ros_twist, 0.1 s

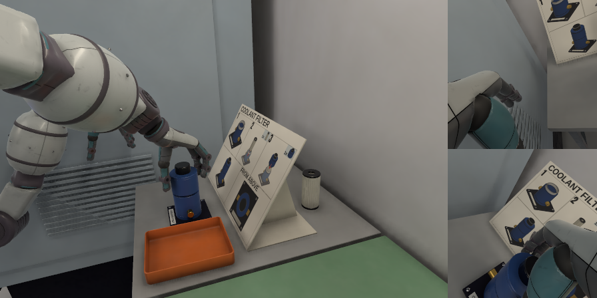R 716 -390 127, 0 1 -100, 100 -1 0, 95, tips 21 0 153, 30 115 155, 5 115 155. L 642 -74 161, 0 0 -100, -100 0 0, 119, tips 21 14 152, 30 -130 154, 6 -130 154. Base. Camera 332 -1002 481, 62 70 -36, 73 -68 -7

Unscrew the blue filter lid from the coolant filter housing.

right_twist: {linear: {x: -0.001, y: 0.000, z: -0.007}, angular: {x: -0.03, y: 0.06, z: -1.80}}
right_gripper: {position: 0.094}
right_thumb: {thumb_x: 0.000, thumb_y: 0.000, thumb_z: 0.000}
right_index: {index_x: 0.000, index_y: 0.000, index_z: 0.000}
right_middle: {middle_x: 0.000, middle_y: 0.000, middle_z: 0.000}
left_twist: {linear: {x: 0.000, y: 0.000, z: 0.000}, angular: {x: 0.00, y: 0.00, z: 0.00}}
left_gripper: {position: 0.119}
left_thumb: {thumb_x: 0.000, thumb_y: 0.000, thumb_z: 0.000}
left_index: {index_x: 0.000, index_y: 0.000, index_z: 0.000}
left_middle: {middle_x: 0.000, middle_y: 0.000, middle_z: 0.000}
cmd_vel: {linear: {x: 0.000, y: 0.000}, angular: {z: 0.00}}
